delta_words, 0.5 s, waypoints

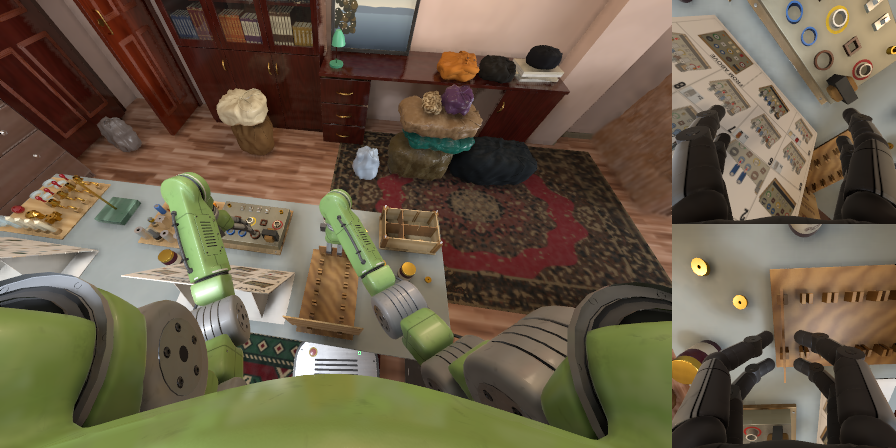R 2 759 373, 1 100 0, -15 0 -99, 22, tips 18 -19 147, 18 19 146, -18 19 146, -18 -19 147. L -344 653 333, 0 100 0, 75 0 66, 126, tips 18 74 147, 18 -74 147, -18 -74 147, -18 74 147. Base. Camera 871, 0 85 52, 100 0 0

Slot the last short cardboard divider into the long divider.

R down 7 away 1 tipaway 0 close 1i500500500m500500500r500500500 L right 1 B500500500
